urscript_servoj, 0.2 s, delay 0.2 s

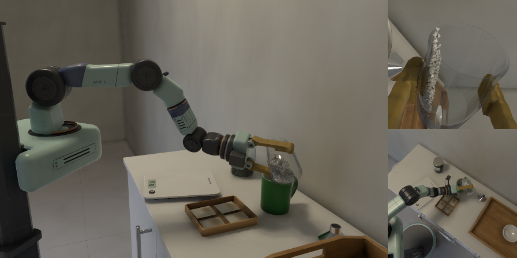R joints 58 76 77 -147 60 -86, 250 -509 162, 6 -99 -12, -31 -14 94, 67. Torso joints 793. Camera -474 -594 439, 88 38 -27, 40 -92 1
servoj([1.0166, 1.3265, 1.3438, -2.5607, 1.0394, -1.5048])
rq_move(84)
set_torso([0.793])

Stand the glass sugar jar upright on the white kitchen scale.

servoj([0.9195, 1.1255, 1.6816, -2.5020, 1.0785, -1.1770])
rq_move(106)
